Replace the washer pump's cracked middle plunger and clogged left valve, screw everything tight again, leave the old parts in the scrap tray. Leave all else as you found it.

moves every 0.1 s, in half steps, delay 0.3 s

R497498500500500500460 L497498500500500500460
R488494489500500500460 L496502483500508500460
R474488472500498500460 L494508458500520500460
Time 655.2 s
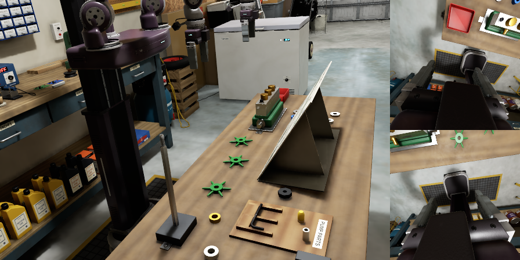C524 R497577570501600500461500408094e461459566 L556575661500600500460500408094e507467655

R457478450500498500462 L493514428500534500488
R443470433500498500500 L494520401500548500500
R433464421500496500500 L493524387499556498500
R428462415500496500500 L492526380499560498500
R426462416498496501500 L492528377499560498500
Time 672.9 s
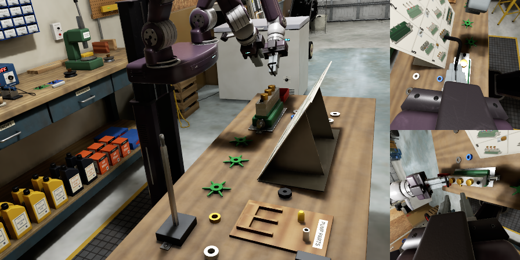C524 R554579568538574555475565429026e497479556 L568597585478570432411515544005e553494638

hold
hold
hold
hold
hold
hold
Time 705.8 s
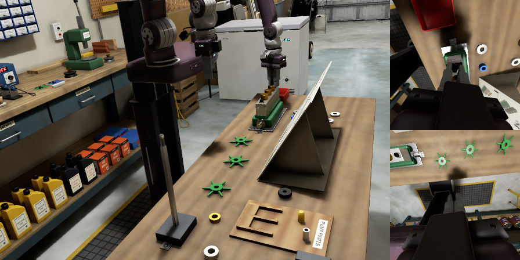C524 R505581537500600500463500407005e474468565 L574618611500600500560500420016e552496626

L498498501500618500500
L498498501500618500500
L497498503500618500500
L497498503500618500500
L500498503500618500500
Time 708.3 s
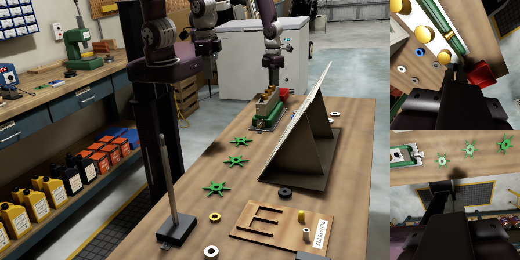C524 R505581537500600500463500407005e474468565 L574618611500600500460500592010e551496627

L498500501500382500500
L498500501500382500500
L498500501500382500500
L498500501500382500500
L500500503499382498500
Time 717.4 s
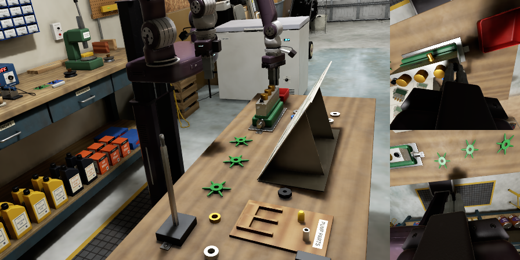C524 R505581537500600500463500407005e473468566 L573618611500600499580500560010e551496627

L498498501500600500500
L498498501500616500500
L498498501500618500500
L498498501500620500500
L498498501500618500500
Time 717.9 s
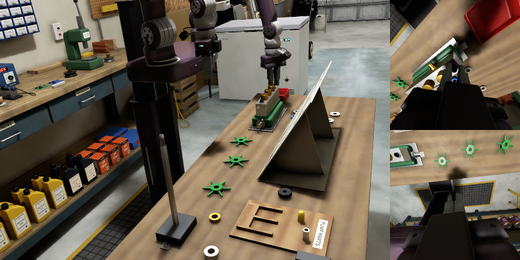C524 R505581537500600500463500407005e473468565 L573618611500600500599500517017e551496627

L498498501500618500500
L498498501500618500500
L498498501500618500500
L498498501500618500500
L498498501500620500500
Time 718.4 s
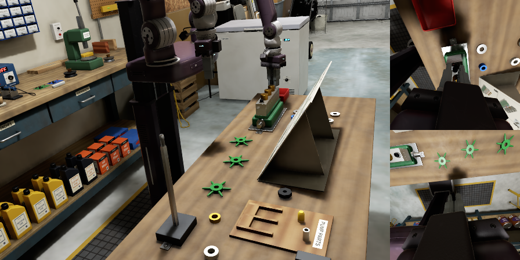C524 R505581537500600500463500407005e473468565 L573618611500600500560500420017e551496627

L498500501500618500500
L498500501500618500500
L500498503500620500500
L500498503500618500500
L498498501500618500500
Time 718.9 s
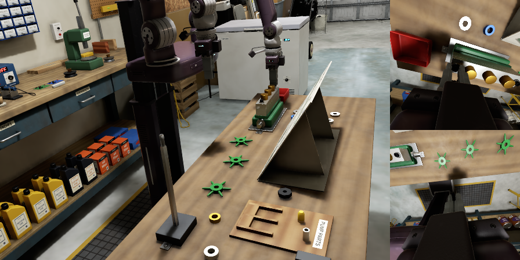C524 R505581537500600500463500407005e473468565 L573618611500600500456500410017e551496627

L498498501502618499500
L498498501502618499500
L498498501500618500500
L498498501500618500500
L498500501500618500500
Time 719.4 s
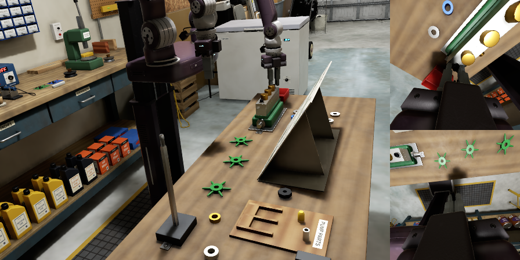C524 R505581537500600500463500407005e473468565 L574618611500600500400500499017e551496627

L498500501500618500500
L497498503500618500500
L498498501500612500500
L498498501500570500500
hold
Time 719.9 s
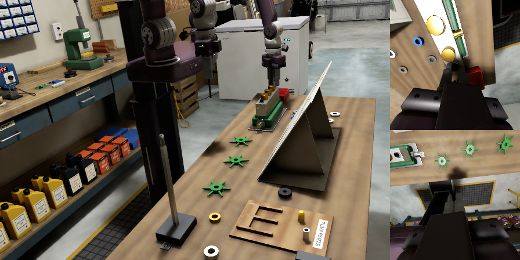C524 R505581537500600500463500407005e473468565 L574618611500600500453500588017e551496627

hold
hold
L498498501497486500483
L497498500499468498500
L497498503500432500500
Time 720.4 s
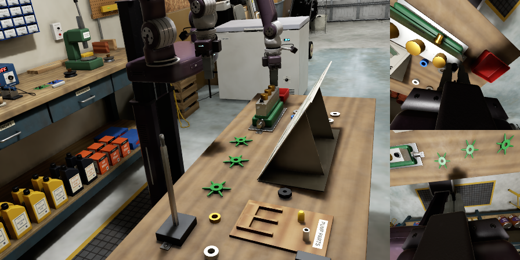C524 R505581537500600500463500407005e473468565 L573618611500600501505499600017e551496627

L497500503500400500500
L497500503501384502500
L497500503501382502500
L497500503500382500500
L497500503500382500500
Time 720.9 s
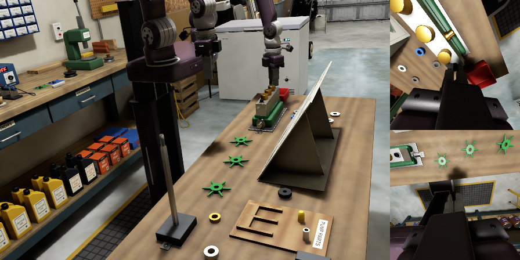C524 R505581537500600500463500407005e473468565 L574618611501600500459500591010e551496627

L498500501500382500500
L498500501500382500500
L498500501500380500500
L500500503500380500500
L500500503500382500500
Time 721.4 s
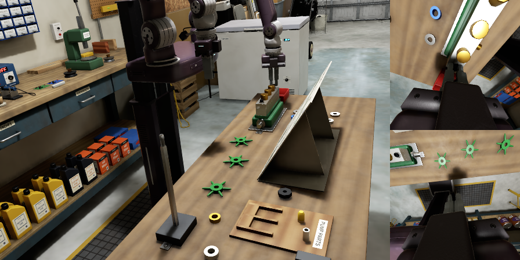C524 R505581537500600500463500407005e473468565 L573618611500600500400500506010e551496627

L500500503500382500500
L500500503499382498500
L500500503499382498500
L500500503500382500500
L500500503500380500500
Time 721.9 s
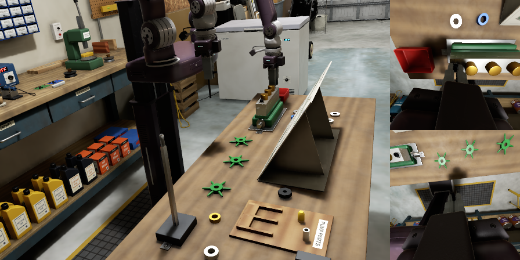C524 R505581537500600500463500407005e473468565 L573618611500600500450500413010e551496627

L500500503500380500500
Re500502500 L501500504500382500500e507498496
L501500504500382500500
L501498504502382499500
L499498506502382499500
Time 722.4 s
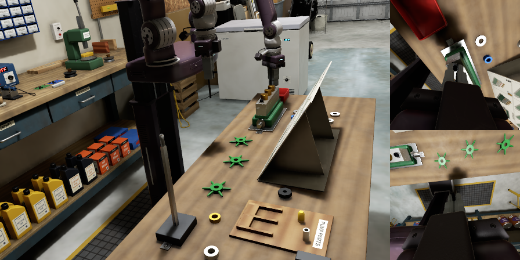C524 R505581537500600500463500407005e473468565 L573618611500600500555500416010e551496627

L499496506500382500500
L498496504500380500500
L498494504502390499500
L498496504502432499500
L498498504500474500500
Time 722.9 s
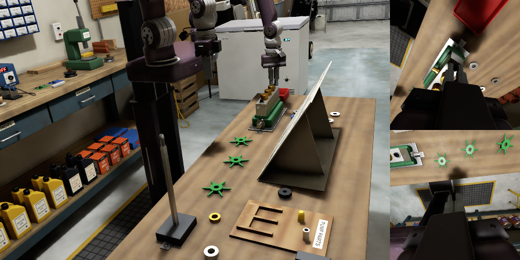C524 R505581537500600500463500407005e473468566 L573617611500600500599501511010e551495627

L500498503
hold
L500498503502502499510
L500498503500502500506
hold
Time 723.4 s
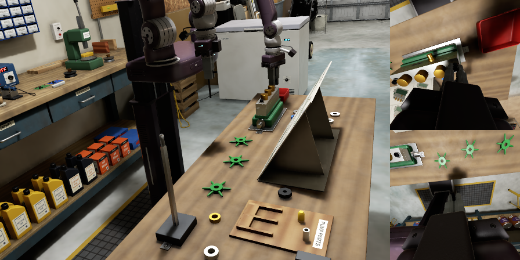C524 R505581537500600500463500407005e473468566 L573617611500600500580500560010e551495627

hold
L498496501
L497484500502508499500
L497472500502520499507
L494472492500548500500
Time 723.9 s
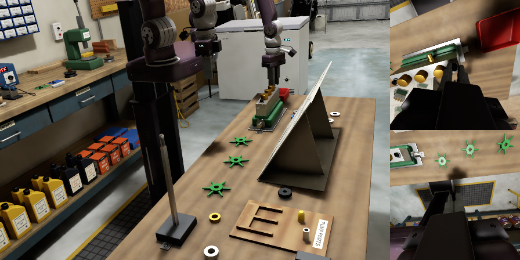C524 R505581537500600500463500407005e473468566 L573617611500600500580501559016e551495627

L491480486498576501500
L489488480500596500500
L485492476500606500500
L486494473500610500500
L486496473498610501500
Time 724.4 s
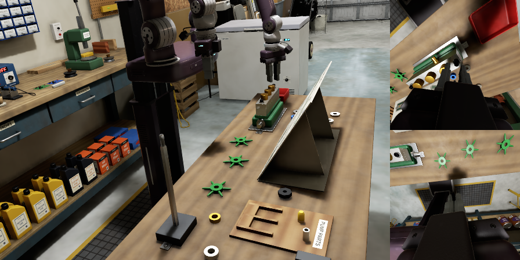C524 R505581537500600500463500407005e473468566 L572612609500600500596500529023e548491628

L484498474498608501500
L484498474500610500500
L484498474500608500500
L486500473500610500500
L486500473498610501500
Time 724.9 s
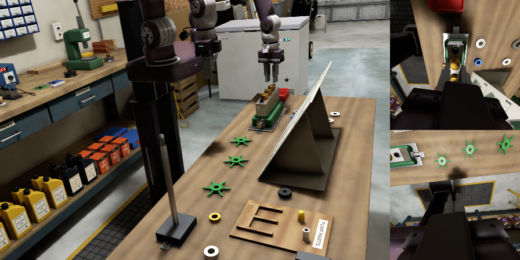C524 R505581537500600500463500407005e473468566 L569611602500600500576500435023e545491624

L485498476498610501500
L484498474500610500500
L484500474500610500500
L486500473500608500500
L485498476500608500500
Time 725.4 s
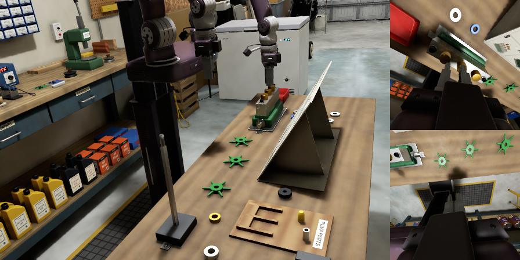C524 R505581537500600500463500407005e473468566 L565611595500600500484500401023e542492620

L484498474500610500500
L484498474498610501500
L487500475498610501500
L487498475500610500500
L484498474500608500500
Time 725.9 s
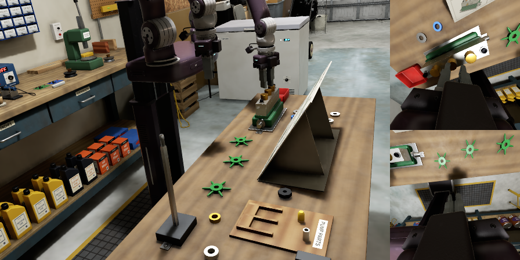C524 R505581537500600500463500407005e473468566 L562611587500600500408500462023e539493616

L484498474500610500500
L487500475497608500500
L487500475498610501500
L484498474500610500500
L484498474499610498500
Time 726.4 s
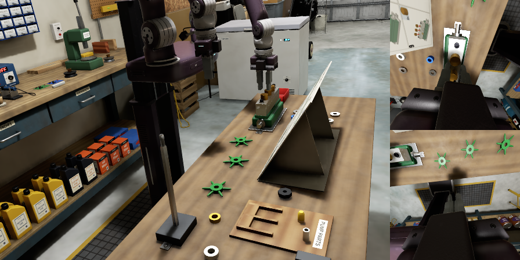C524 R505581537500600500463500407005e473468566 L558611580500600501419500559023e537495612

L485498476497604500500
L488498479498596501500
L490500485500574500500
L494498489500548500500
L496498495500526500500
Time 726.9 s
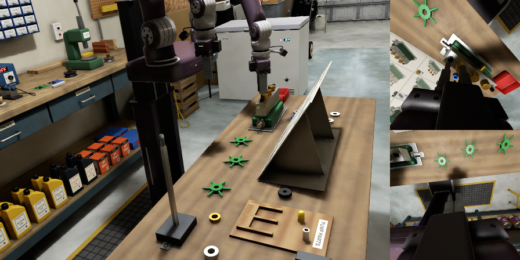C524 R505581537500600500463500407005e473468566 L554611572500600500507500600023e534497608

L497498500498514501500
L498498501
L498498501
L498498501499500498500
hold
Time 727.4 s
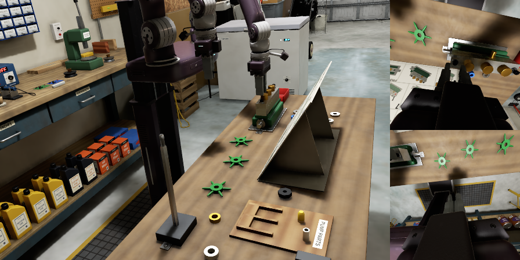C524 R505581537500600500463500407005e473468566 L553611569500600500547500588023e533498606

hold
hold
hold
L500510503500500500493
L500520503
L500528503
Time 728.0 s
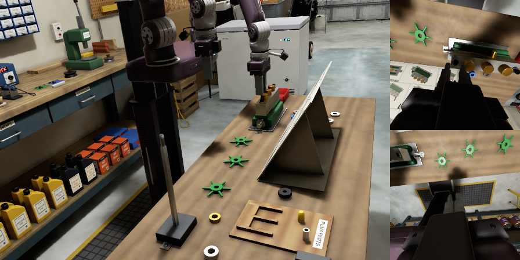C524 R505581537500600500463500407005e473468566 L553611569500600500548500588023e533498606

L500530503
L500524503
L498514501
L500504503
L498500504500500500483
